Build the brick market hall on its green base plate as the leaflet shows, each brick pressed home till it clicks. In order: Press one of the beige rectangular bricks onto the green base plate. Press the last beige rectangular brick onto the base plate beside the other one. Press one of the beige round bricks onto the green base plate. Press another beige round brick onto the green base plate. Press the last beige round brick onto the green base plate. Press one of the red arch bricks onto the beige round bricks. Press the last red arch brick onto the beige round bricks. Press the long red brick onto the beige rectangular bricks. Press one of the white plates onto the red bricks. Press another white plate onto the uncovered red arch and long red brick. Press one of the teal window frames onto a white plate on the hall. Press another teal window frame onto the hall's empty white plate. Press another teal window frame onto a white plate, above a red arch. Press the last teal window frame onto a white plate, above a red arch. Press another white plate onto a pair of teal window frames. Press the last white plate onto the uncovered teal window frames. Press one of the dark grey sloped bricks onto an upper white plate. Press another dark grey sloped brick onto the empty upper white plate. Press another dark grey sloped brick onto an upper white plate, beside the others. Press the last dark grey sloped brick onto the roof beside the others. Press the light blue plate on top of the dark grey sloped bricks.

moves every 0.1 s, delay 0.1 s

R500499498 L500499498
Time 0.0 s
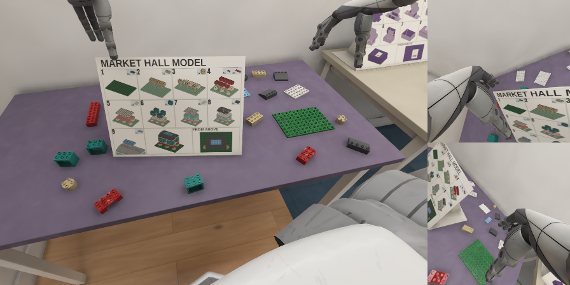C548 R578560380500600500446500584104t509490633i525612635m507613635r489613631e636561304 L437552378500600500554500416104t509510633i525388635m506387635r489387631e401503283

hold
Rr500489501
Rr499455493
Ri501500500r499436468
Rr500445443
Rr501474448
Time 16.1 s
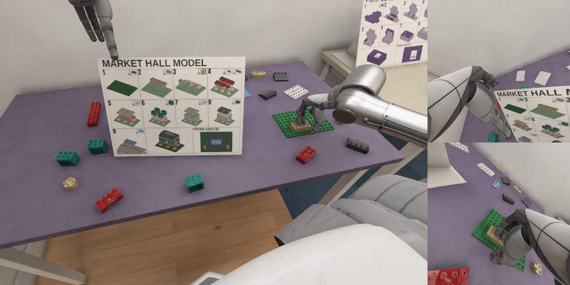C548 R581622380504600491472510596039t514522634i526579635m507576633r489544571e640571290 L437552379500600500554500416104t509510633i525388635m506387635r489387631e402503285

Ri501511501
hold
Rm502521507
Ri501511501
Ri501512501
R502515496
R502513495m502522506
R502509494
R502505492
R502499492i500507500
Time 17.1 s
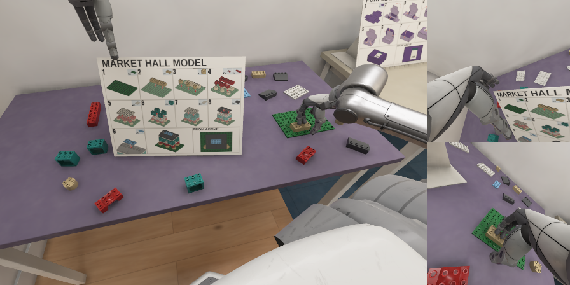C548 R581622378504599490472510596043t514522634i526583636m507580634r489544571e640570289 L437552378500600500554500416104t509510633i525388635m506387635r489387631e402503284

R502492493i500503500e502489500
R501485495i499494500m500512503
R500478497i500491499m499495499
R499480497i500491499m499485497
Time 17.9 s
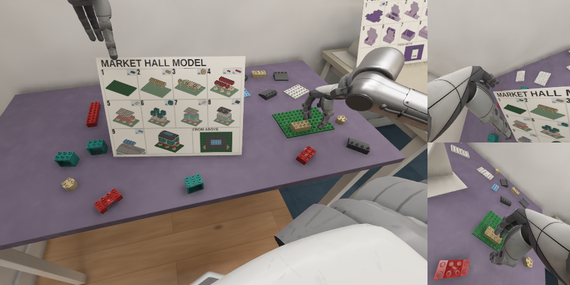C548 R582612375504599487472513595043t514522634i526580635m507581636r489544571e641565287 L437552378500600500554500416104t509510633i525388635m506387635r489387631e402503283

hold
B501500499
B505499491
B514497475
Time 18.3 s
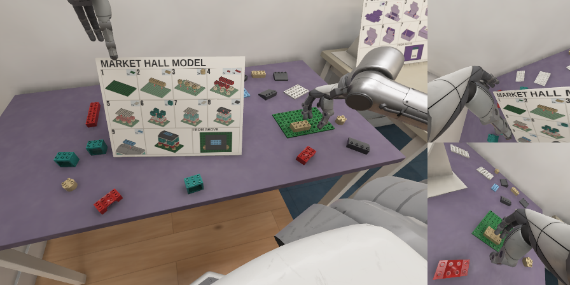C548 R582612375504599487472514595042t514522634i526580635m506580635r489544571e641565287 L437552378500600500554500416104t509510633i525388635m506387635r489387631e401503283

B524495458
B531493445
B535492437
B537491434
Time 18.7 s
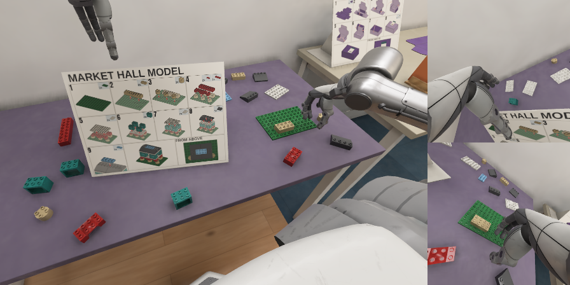C548 R582612375504599487472514595042t514522634i526580635m506580635r489544571e641565289 L437553378500600500554500416104t509510633i525388635m506387635r489387631e401503279

B535492437
B530493445
B523495458
B514497475
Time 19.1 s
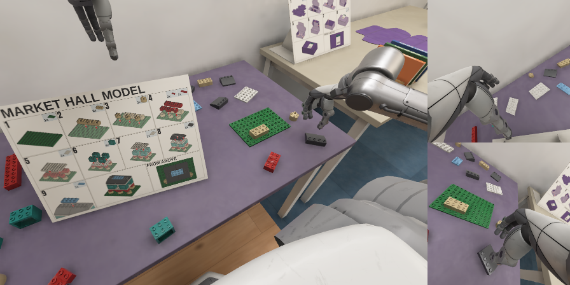C548 R582612374504599487472514595042t514522634i526580635m506580635r489544571e641565287 L437553377500600499554500416104t509510633i525388635m506387635r489387631e401503279

hold
hold
hold
hold
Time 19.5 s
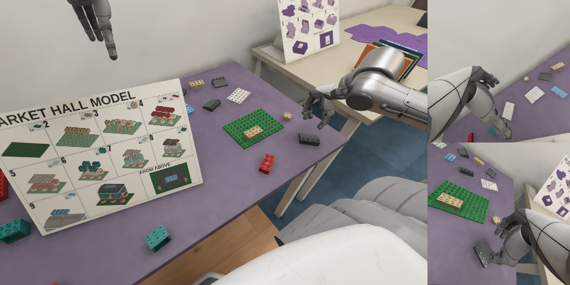C548 R582612375504599487472513595042t514522634i526580635m506580635r489544571e641565287 L437552377500600500554500416104t509510633i525388635m506387635r489387631e401502283

hold
R499497500
R498494499 L500498498
R493492503
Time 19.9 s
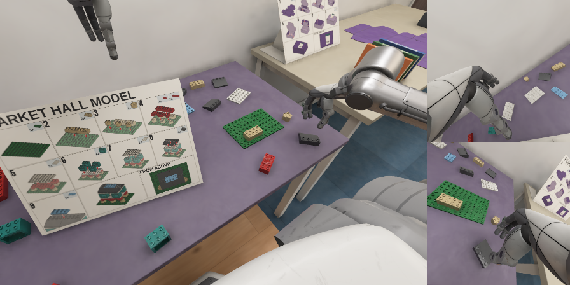C548 R582612375504599487472514595042t514522634i526580635m506580635r489544571e641565287 L437553378500600500554500416104t509510633i525388635m506387635r489387631e402503283

R487492509t500499500
R477495517501499500500
R469498523 L499500499
R462499528502499501500
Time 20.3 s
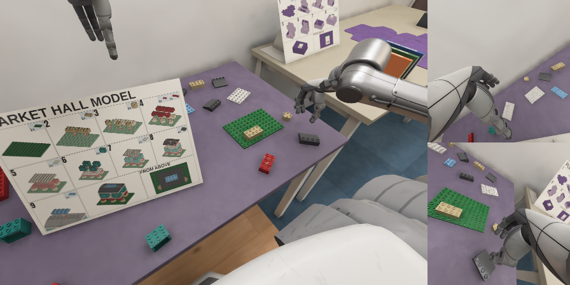C548 R574610381504599487472513595042t514521634i526580635m506580635r489544571e640562294 L437552378500600500554500416104t509510633i525388635m506387635r489387631e402503283

R459501530502498501500
R459502530502498501500
R461501529503499501500
R463501528
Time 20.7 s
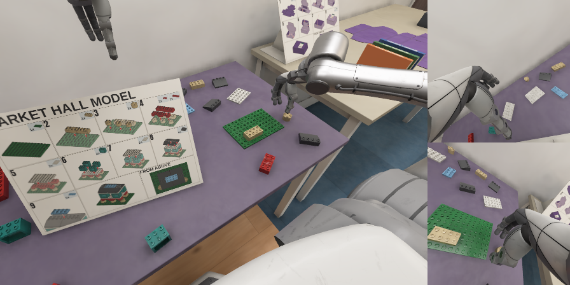C548 R557611394504599489470512594042t514521634i526580635m506580635r489544571e632552314 L437552378500600500554500416104t509510633i525388635m506387635r489387631e402502283

R464501528502499501500
R462501529502499502500
R459502530503499502500
R457503530503498501500
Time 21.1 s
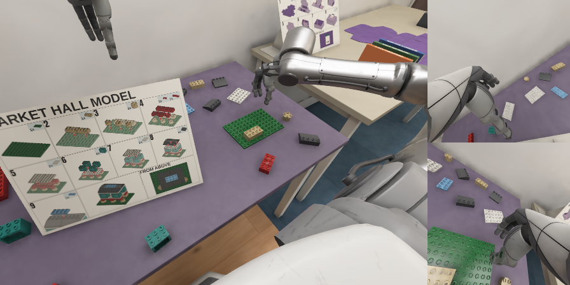C548 R542612407503600491469510594042t514521634i526580635m506580635r489544571e621556330 L437552378500600500554500416104t509510633i525388635m506387635r489387631e402502283

R456502530
R456502530502498501500
R457502530503498501500
R457503531
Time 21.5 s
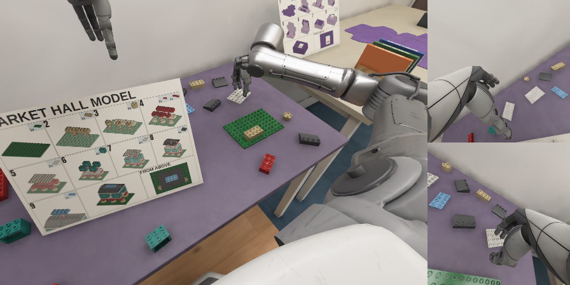C548 R524613420503600493466507594042t514521634i526580635m506580635r489544571e604570344 L437552377500600500554500416104t509510633i525388635m506387635r489387631e402502282

R457503531503499501500
R457503531503498501500
R458502530
R457502530502499501500
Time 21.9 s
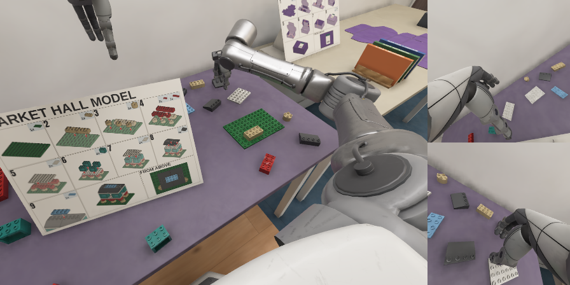C548 R506615434502600495464505593042t514521634i526580635m506580635r489544571e584577354 L437552377500600500554500416104t509510633i525388635m506387635r489387631e402502282

R457503530503498501500
R459504529 L500499498
R463505526503499501500
R470506520503499501500
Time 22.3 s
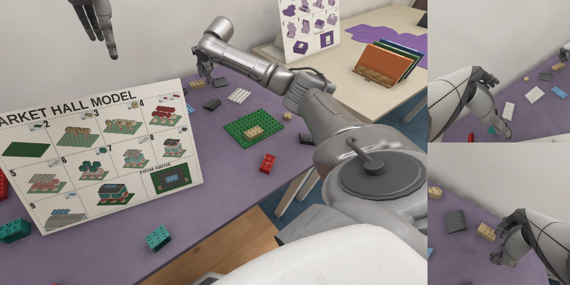C548 R489616448501600497463503593042t514521634i526580635m506580635r489544571e561578361 L437552377500600500554500416104t509510633i525388635m506387635r489387631e402502282

R479508514
R488508507502499500500
R494506501502499500500
R498503499
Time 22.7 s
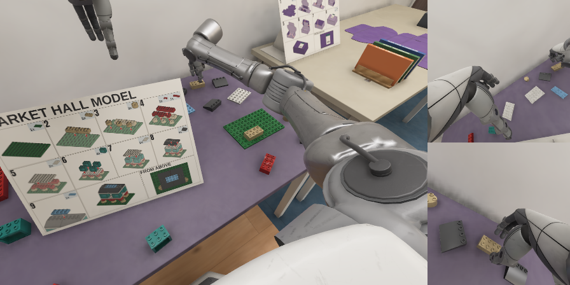C548 R482620454501600499461501592042t514521634i526580635m506580635r489544571e548577362 L437552377500600500554500416104t509510633i525388635m506387635r489387631e402502282

hold
hold
hold
hold
R500502498
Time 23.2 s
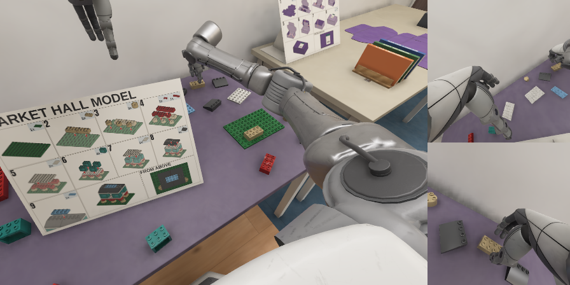C548 R481621454501600500461500592042t514521634i526580635m506580635r489544571e548578362 L437552377500600500554500416104t509510633i525388635m506387635r489387631e402502282

R500506498500500501500
R499511498
R499514498
R500512498
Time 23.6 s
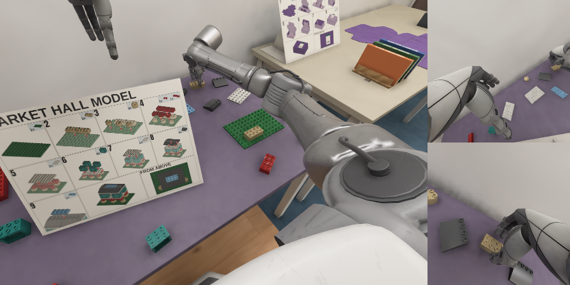C548 R481625454500600500461500592042t514521634i526580635m506580635r489544571e548580362 L437552377500600500554500416104t509510633i525388635m506387635r489387631e402502282

R500508498
hold
hold
hold
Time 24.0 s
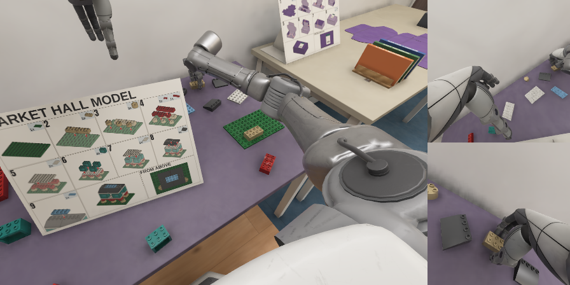C548 R481628453500600500461500592042t514521634i526580635m506580635r489544571e547582361 L437552377500600500554500416104t509510633i525388635m506387635r489387631e402502282

Rt501503500i500497500m500497500
Rt501505500i500496500m500495500
Ri500496500
Rt501504500i500496500m500495500
Rt501504500i500496500m500495500
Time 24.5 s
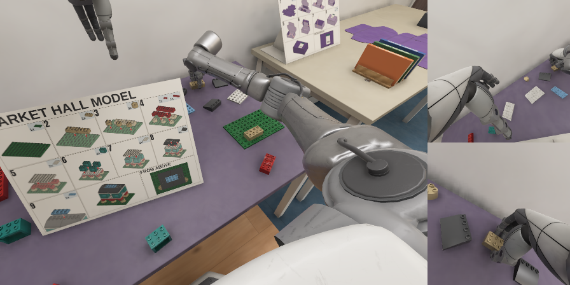C548 R481628453500600500461500592034t514525634i526576635m506575635r489544571e547582361 L437552377500600500554500416104t509510633i525388635m506387635r489387631e402502282

Ri500496500m500495500
Rt500501500i500496500m500498500
Ri499500500
Rt501508498i499498499m500497498r500500499
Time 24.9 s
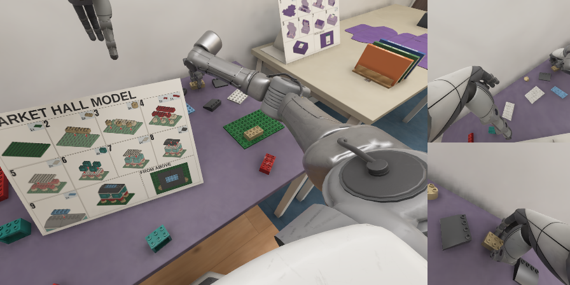C548 R481628453500600500461500592029t515526634i526572635m506572636r489544571e547582361 L437552377500600500554500416104t509510633i525388635m506387635r489387631e402502282

Rt501516496i499495498m500493497r500500497
Rt502521494i499491497m500491496
Rt501519495i499491498r500500497
Rt501518495m500490497r500500497
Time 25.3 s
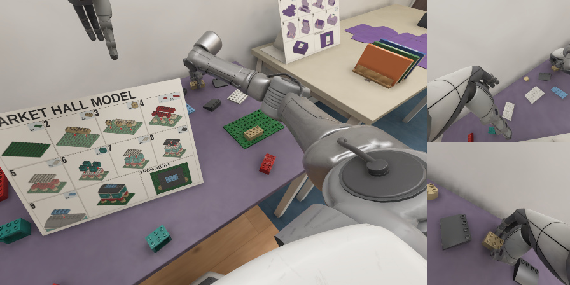C548 R481628453500600500461500592027t515529634i525572635m507571635r489544569e547582361 L437552377500600500554500416104t509510633i525388635m506387635r489387631e402502282

Rt501518495r500500497
R500497498t501518495r500500497
R500495498t501518495r500501497
R501491498t501518495r500501497
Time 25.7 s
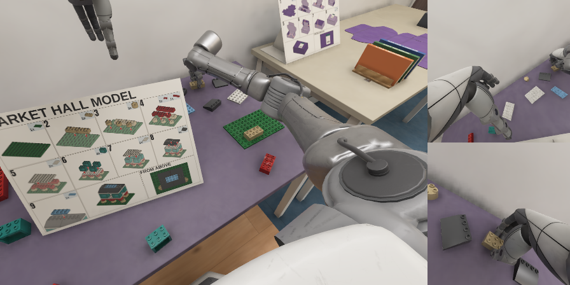C548 R481628453500600500461500592026t515529634i525572635m507571635r489544565e547582361 L437552377500600500554500416104t509510633i525388635m506387635r489387631e402502282

R502485497t501519495r500501497
R506482493500499500500t501519495r500501497e509493502
R512482486500498500500t501519495e522495500
R521485478500498500500t501518495r500501498e534499497
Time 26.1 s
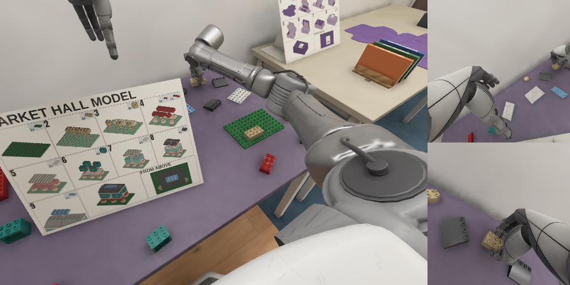C548 R483622452500600500460500592026t515529634i525572635m507571635r489545561e551580361 L437552377500600500554500416104t509510633i525388635m506387635r489387631e402502282

R528489470500498500500t501518495r500501499
R533493465500498500500t501518495
R536495462499497500500t501518495
R537496462499497500500t501518495
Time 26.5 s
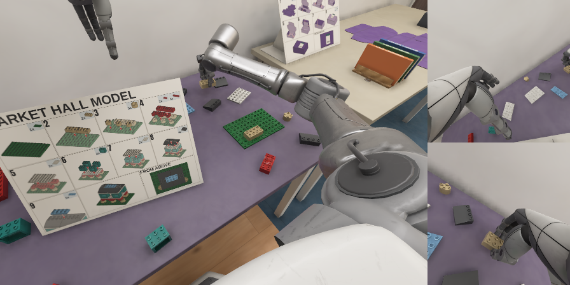C548 R495618439500600501458499591026t515529634i525572635m507571635r489546560e570580358 L437552377500600500554500416104t509510633i525388635m506387635r489387631e402502282

R537497462499498500500t501518495
R537497462499497500500t501518495i499492498
R537497461498497500500t501518495e547486477
R537497461498497500500t501518495
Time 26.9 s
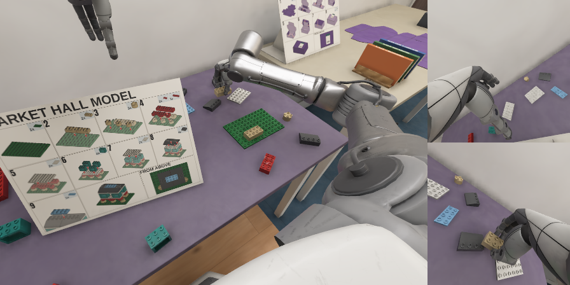C548 R511617423499600501454499589026t515529634i526572635m507571635r489546560e592579349 L437552377500600500554500416104t509510633i525388635m506387635r489387631e402502282

R537496462499498500500t501518495
R538496462499498500500t501518495
R538497462499497500500t501518495
R538497462499497500500t501518495
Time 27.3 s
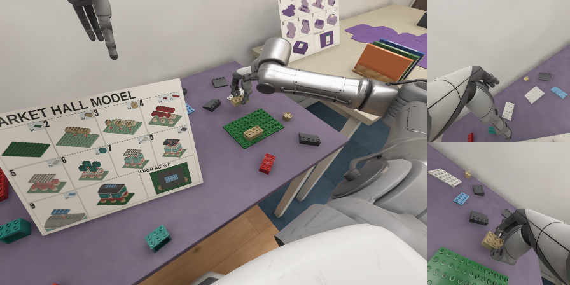C548 R527616408499600501451499587026t515529634i526572635m507571635r489546560e612570337 L437552377500600500554500416104t509510633i525388635m506387635r489387631e402502282

R538497462499498500500t501518495
R535498463499498500500t501518495
R532499466499497499500t501518495
R526502472499497499500t501518495
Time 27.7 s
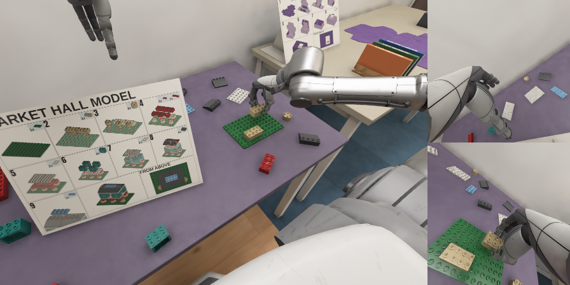C548 R542615392499600501448499585026t515529634i526572635m507571635r489546560e627553322 L437552378500600500554500416104t509510633i525388635m506387635r489387631e401502283

R519505480499498500500t501518495
R512506488t501518495m499490496
R505505495500499500500t501518495
R501503498t501518495
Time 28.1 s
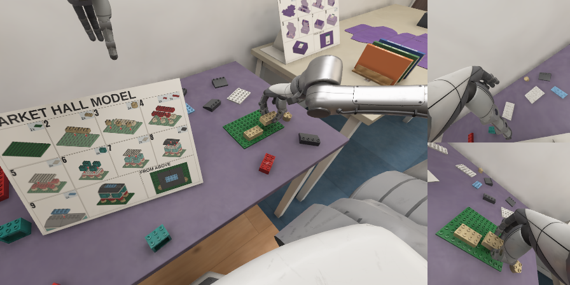C548 R549618385499600500445500584026t515529634i526572635m507571635r489546560e633550312 L437552378500600500554500416104t509510633i525388635m506387635r489387631e401503283

Rt501518495
Rt500518495
Rt500518495
Rt500518495
Rt500518495
Rt500518495
Rt500518495
Rt500518495
R499501498500499500500t500518495
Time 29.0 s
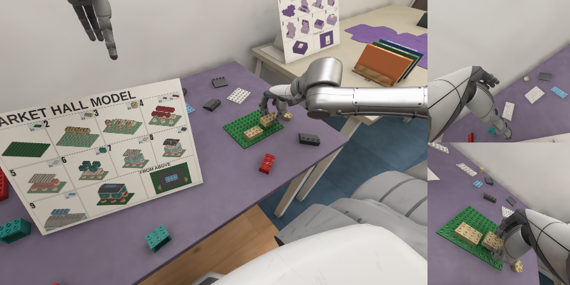C548 R549618385499600500445500583026t515529634i526572635m507571635r489546560e633550311 L437552378500600500554500416104t509510633i525388635m506387635r489387631e402502283

R498505498500497500500t500518495
R498510499t500518495
R499515499500498500500t500518495
R499514498t500518495
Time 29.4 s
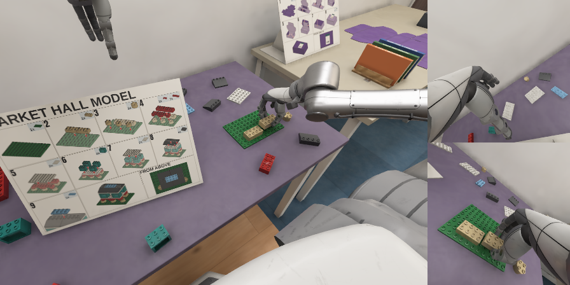C548 R549622385499600500443500582026t515529634i526572635m507571635r489546560e633551312 L437552378500600500554500416104t509510633i525388635m506387635r489387631e402502283

R499509497t500518495
R498504497t500518495
Rt500518495m499491497
R499500498t500518495
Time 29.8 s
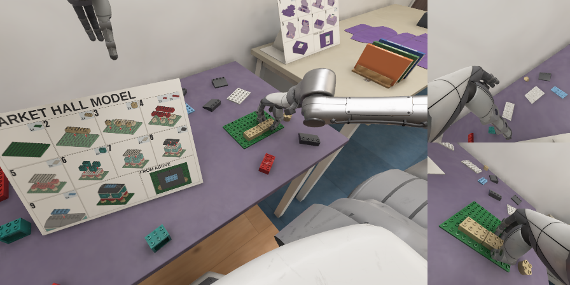C548 R548626385499600500442500581026t515529634i525572635m507571635r489546560e633555312 L437552378500600500554500416104t509510633i525388635m506387635r489387631e402502283

Rt500518495
Rt500518495
Rt500518495
Rt499518495
Rt499518495
Rt499518495
Rt499518495
Rt499518495
Rt499509498i500496499m500495498
Rt500501500i500499500m500499500
Rt500499500i500501500m500501500
hold
Rt500500499i500501500m500501500
Rt500499500i500502500m500501500
Rt499496500i500506500m500506500
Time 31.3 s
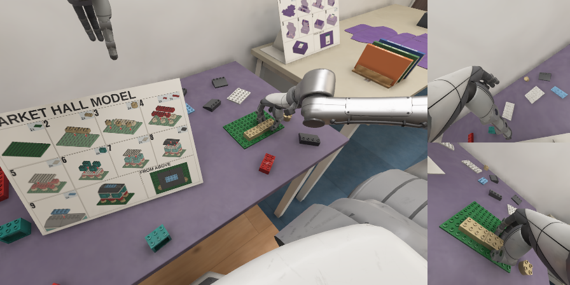C548 R548626385499600500442500581030t515526634i526573635m506573635r489546560e633555312 L437552378500600500554500416104t509510633i525388635m506387635r489387631e402502283

Rt499494500i500506500m500507500r500498505
Rt499496500i500504500r500497507
Rm501502500r500497507
R500496499r500499506
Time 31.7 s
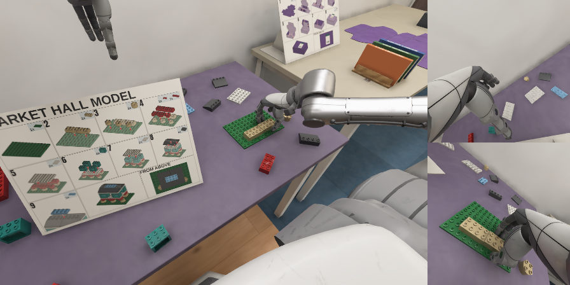C548 R548626385499600500442500581042t514521634i526579635m506580635r489544565e633555312 L437552378500600500554500416104t509510633i525388635m506387635r489387631e402502283

R499492498r500500504
R500487498r500500503
R501483497500500499500r500500502
R503484494497500497500
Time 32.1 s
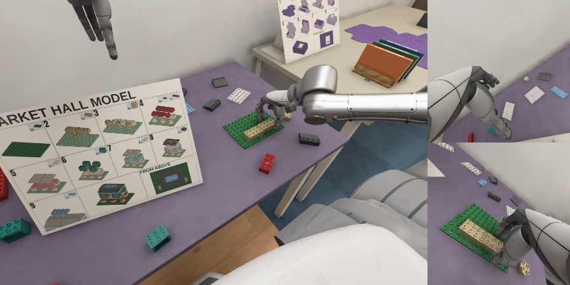C548 R548622385499600500442500581042t514521634i526579635m507579635r489543570e633553312 L437552378500600500554500416104t509510633i525388635m506387635r489387631e402502283

R507489489494500495500
R509494487493500494500e496473504
R508496488493500495500
R505498491495500496500
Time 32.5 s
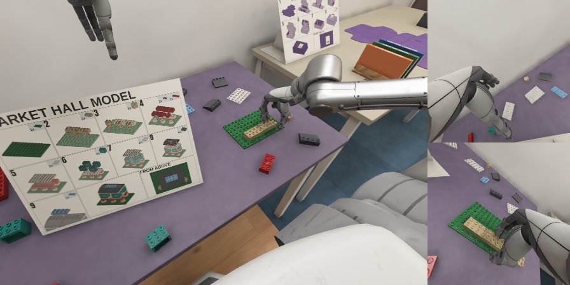C548 R551619380506599492442510581042t514521634i526579635m507579635r489543571e632544313 L437552378500600500554500416104t509510633i525388635m506387635r489387631e402503283

R502502495
R500505498
R500508499
R501510498
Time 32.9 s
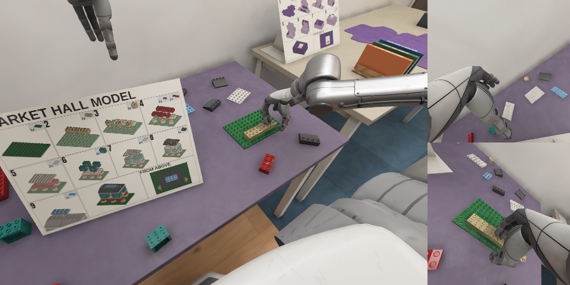C548 R552620379509599489442514581041t514521634i526579635m507579635r489543571e631540314 L437552378500600500554500416104t509510633i525388635m506387635r489387631e402503283

R501512497m500502501
R501513498i500503501m500504502
R502513498i501506501m500506503e497499505
R503513497i501507502m500508505e498498504
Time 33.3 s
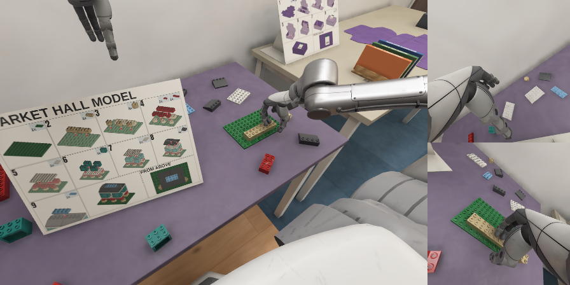C548 R551623380508599491442512581037t514521634i525575634m506575632r489543571e631541315 L437552378500600500554500416104t509510633i525388635m506387635r489387631e402503284

Ri501508502m501509505
Ri502510502m501511506
Ri502511502m501512506
Ri502512502m501513507
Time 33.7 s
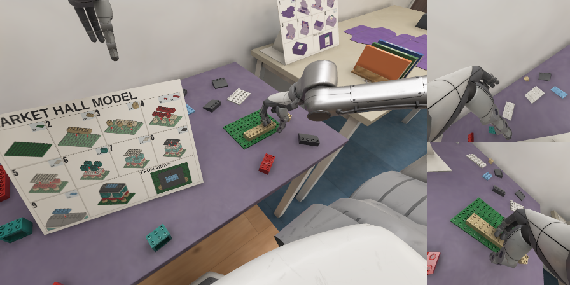C548 R551623381508599491442511581037t514521634i525574634m507575632r489543571e631541316 L437553378500600500554500416104t509510633i525388635m506387635r489387631e402503284

Ri502513502m501514507
Ri502514502m501515508
Ri502515502m501516508
Ri502516502m501517508
R504512495i502517501m501518507
R504511495i502517501m501518507
R504508495i502517501m501518507
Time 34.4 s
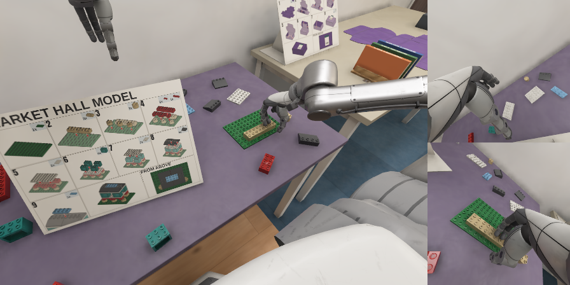C548 R551622381508599492442511581038t514521634i525576635m507576633r489543571e631541316 L437553378500600500554500416104t509510633i525388635m506387635r489387631e402503284

R505505494
R506500494i502515501m501517506
R506495495
R508492501498501500500i501508500m500513503
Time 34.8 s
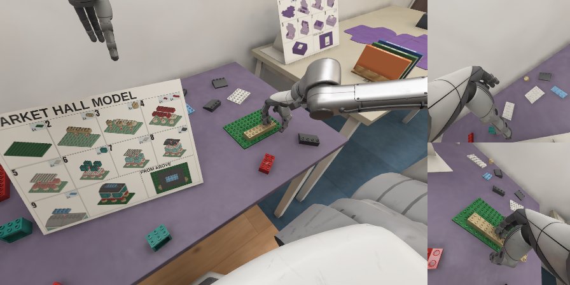C548 R553621379508599491442512581046t514521634i526586636m507582637r489543571e632541313 L437553378500600500554500416104t509510633i525388635m506387635r489387631e402503284

R511488509500502501500i499494499m499502499
R517488517502504501500i498488499m499491496
R524492526503505502500i498488499m499488496
R527497531504506502500i499493500m500490497
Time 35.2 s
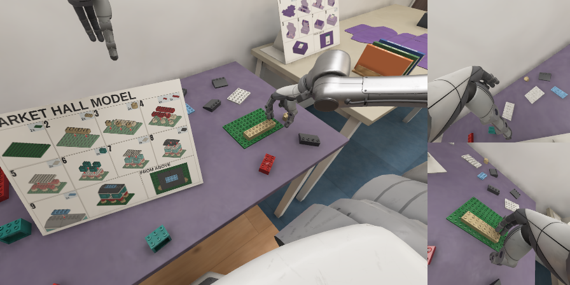C548 R558617382506599491445511583051t514521634i526587636m507590638r489543571e634543309 L437553378500600500554500416104t509510633i525388635m506387635r489387631e402503283

R527500532505507502500
R522503526505507502500e499504502
R516506518505505502500
R509506509504504501500
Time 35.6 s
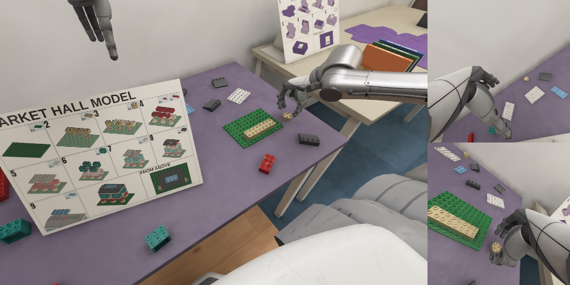C548 R568617396502600496453505588043t514521634i525581636m507580635r489543571e634545309 L437552378500600500554500416104t509510633i525388635m506387635r489387631e401503283

R504504503503503501500
R501503499
hold
hold
